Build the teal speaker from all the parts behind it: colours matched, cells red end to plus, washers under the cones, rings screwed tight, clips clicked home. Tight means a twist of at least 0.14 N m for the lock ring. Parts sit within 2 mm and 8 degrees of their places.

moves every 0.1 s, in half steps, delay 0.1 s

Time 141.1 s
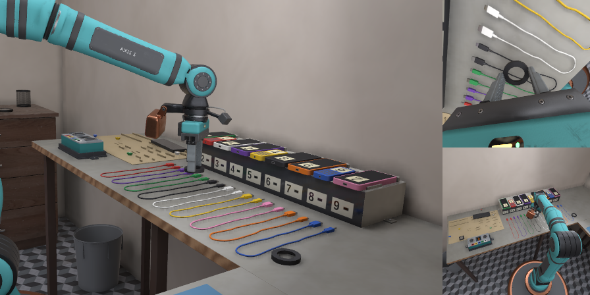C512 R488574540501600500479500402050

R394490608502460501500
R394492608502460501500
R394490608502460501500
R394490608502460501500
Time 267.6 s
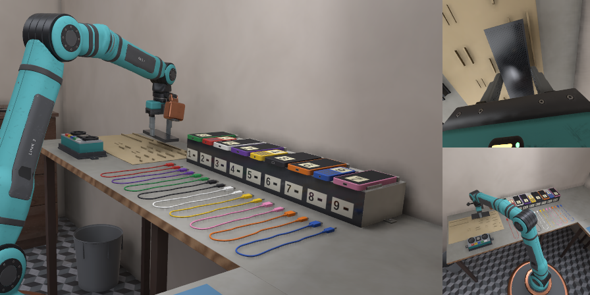C512 R449576673498600504581499559059

R373478439
R373478439497498501500
R371478438
R371476438497498501500
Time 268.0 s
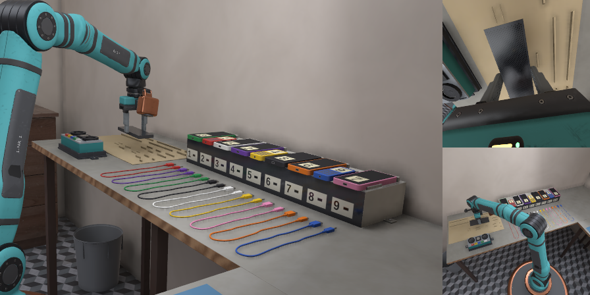C512 R423572661499600502580500560059

R371476438498498499500
R373476439498498499500
R375480440498498499500
R389482447497498501500
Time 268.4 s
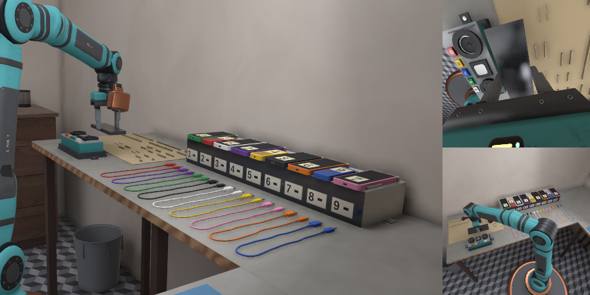C512 R401568650500600501580499561059

R409488457
R439502472
R465516484
R486516493
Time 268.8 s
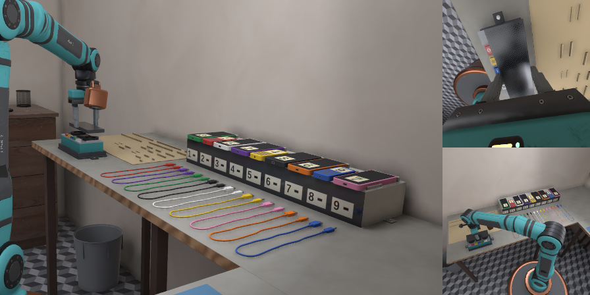C512 R385567643500600500579500561059

hold
hold
hold
R499498497
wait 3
R498502499499500502500
R500506500497500505500
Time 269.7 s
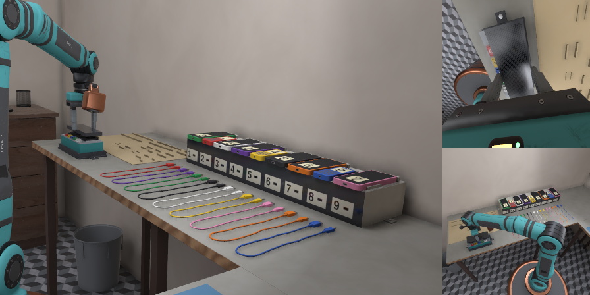C512 R385569642500600500579500561059

R500510500496498507500
R500508500496498507500
R499506497
R499504497
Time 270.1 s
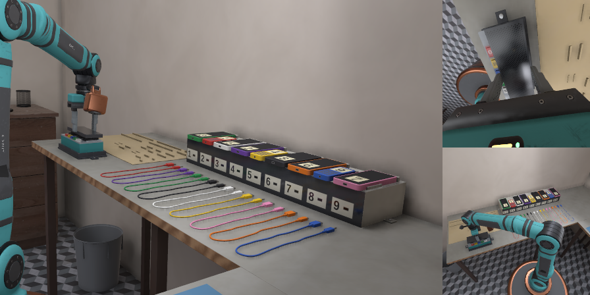C512 R385571643496600498579504562059

R498502496
R495500497
R495500497
R496500495501500498500
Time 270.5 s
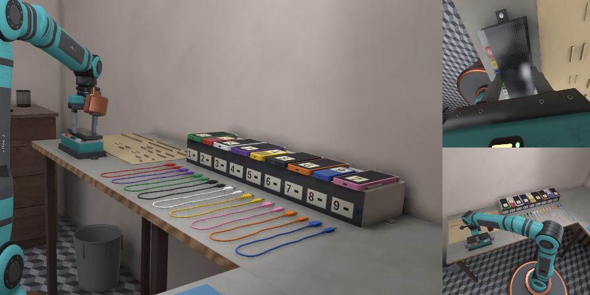C512 R385572643496600497578505562059

R498504496503500495500
R499504497504500493500
R499506497504500493500
R500506500
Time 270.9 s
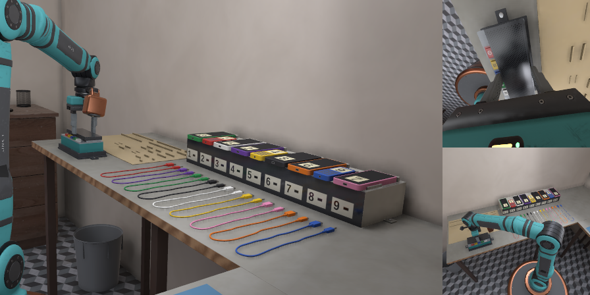C512 R384573642498600499579502562059

hold
hold
hold
hold
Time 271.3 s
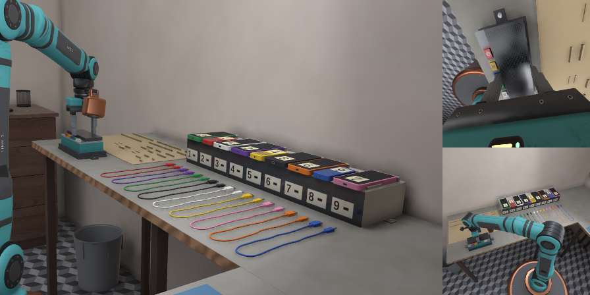C512 R384574643500600500579500562059

R499498497501500498510
R499498497501500498506
hold
hold
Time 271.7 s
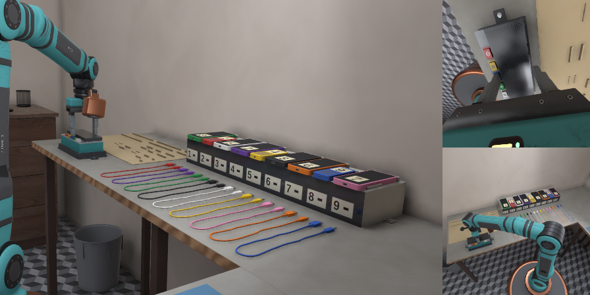C512 R385574642500600500579500562069

hold
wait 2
R499494497
R499488497
R499484497
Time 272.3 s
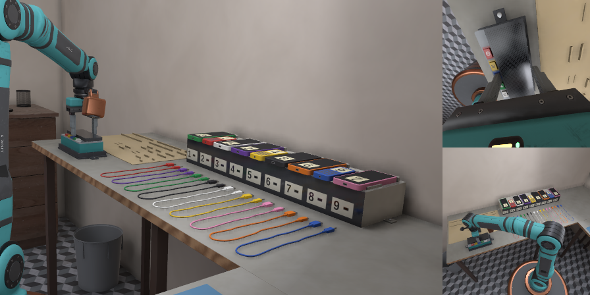C512 R384574642500600500579500562065

R499484497
hold
hold
hold
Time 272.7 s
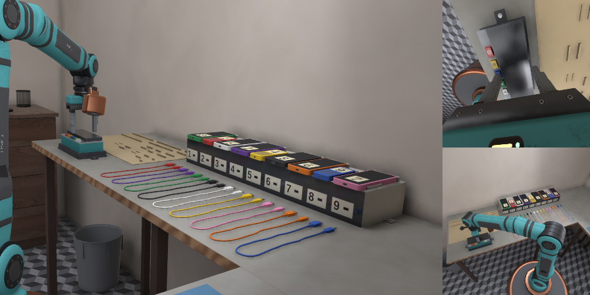C512 R385572642500600500579500562065

R498498499500500500479
hold
hold
R499496497
R499500497
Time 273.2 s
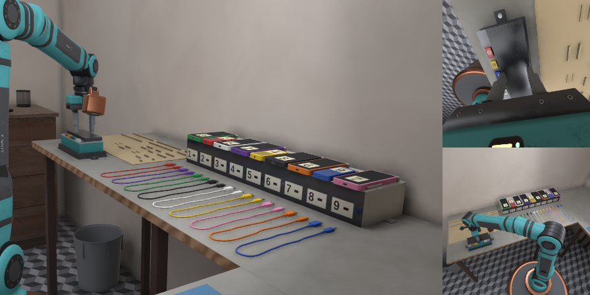C512 R385572642500600500579500562044

R499506497
R499514497
R499520497
R499526497
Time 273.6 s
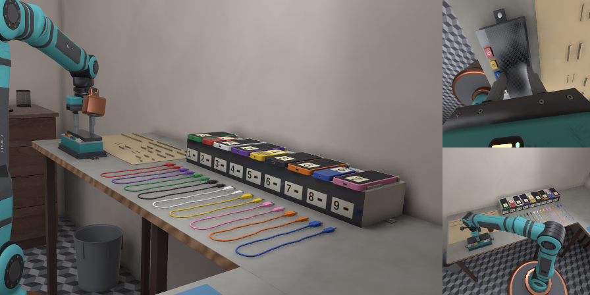C512 R385573642500600500579500562044

R498532499
R498534499
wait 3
R497522498
R497508498
R491478492
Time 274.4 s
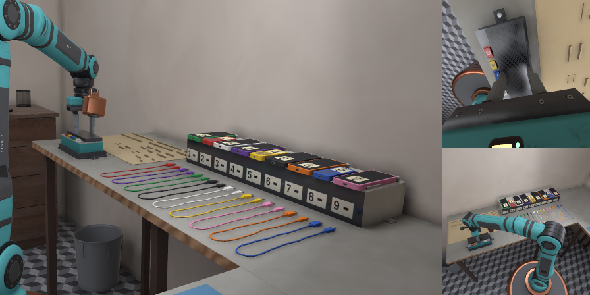C512 R385573642500600500579500562044

R484444487500500500536
R474414478
R469406475
R472426477
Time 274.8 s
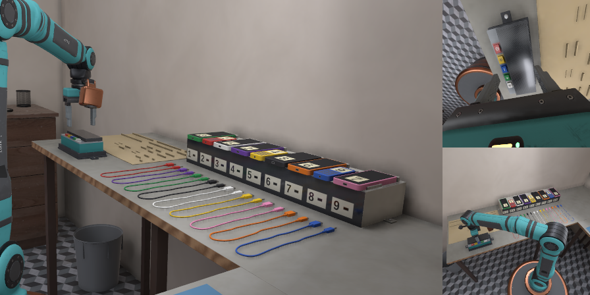C512 R383566641500600500579500562074

R481450485
R489476491
R496488495
R498496496
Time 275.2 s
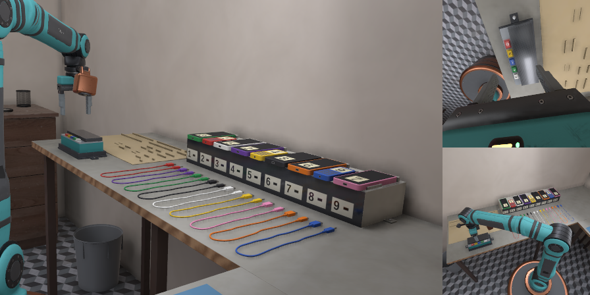C512 R379555638500600500579500562080

hold
hold
hold
hold
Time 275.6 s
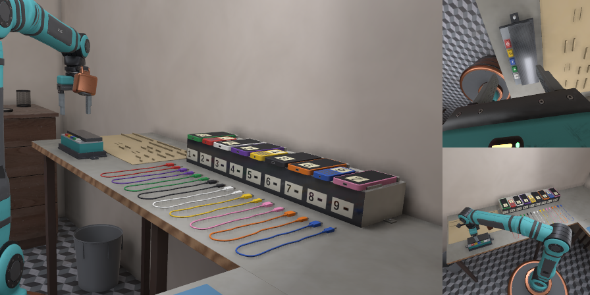C512 R379555638500600500579500562080

hold
hold
hold
hold
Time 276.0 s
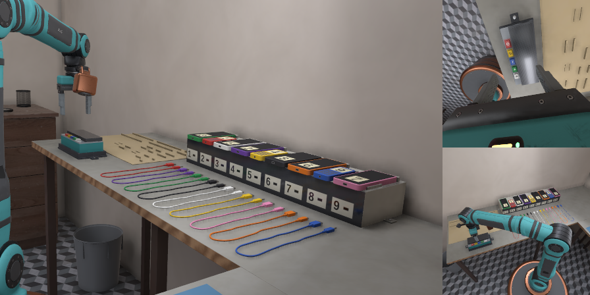C512 R379555638500600500579500562080

done
